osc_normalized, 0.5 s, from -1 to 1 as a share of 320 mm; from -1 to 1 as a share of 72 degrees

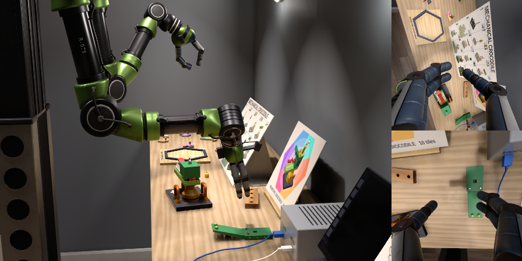R 520 -92 136, 20 6 -98, 3 -100 -6, 73, tips 0 -45 146, 12 45 147, -12 45 147. L 422 461 444, 33 23 -91, 93 -26 27, 20, tips 0 19 146, 12 -18 146, -12 -17 147. Base. Camera 290 -1557 650, 7 97 -23, 100 -7 -1

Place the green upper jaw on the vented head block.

[0.067, -0.115, -0.135, -0.028, 0.113, -0.022, -0.17, 0.000, 0.000, 0.000, 0.000, 0.000, 0.000, 0.000, 0.000, 0.000, 0.000, 0.000, 0.000, 0.000, 0.000, 0.000, 0.69, 0.000, 0.000, 0.000, 0.000, 0.000, 0.000, 0.000, 0.000, 0.000, 0.000, 0.000, 0.000]
